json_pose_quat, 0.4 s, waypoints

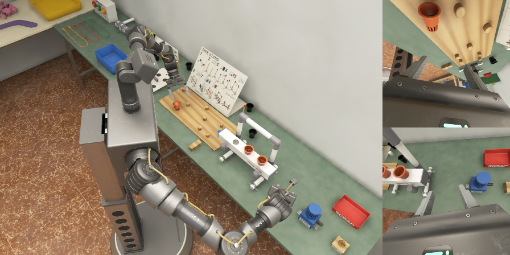R 673 -222 1017, 48 53 -70, 74 -67 0, 60. L 294 578 913, 18 -54 -82, 95 -13 30, 91. Base. Camera 149 -856 2294, 10 64 -76, 99 -15 0
{"right": {"position": [0.673, -0.222, 1.017], "rotation": [0.155, -0.843, -0.377, -0.352], "gripper": 0.060}, "left": {"position": [0.294, 0.578, 0.913], "rotation": [0.282, 0.744, 0.596, -0.104], "gripper": 0.091}, "base": [0.000, 0.000, 0.000]}

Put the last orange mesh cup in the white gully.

{"right": {"position": [0.673, -0.222, 1.016]}, "left": {"position": [0.253, 0.683, 0.875], "rotation": [0.289, 0.700, 0.642, -0.119]}}
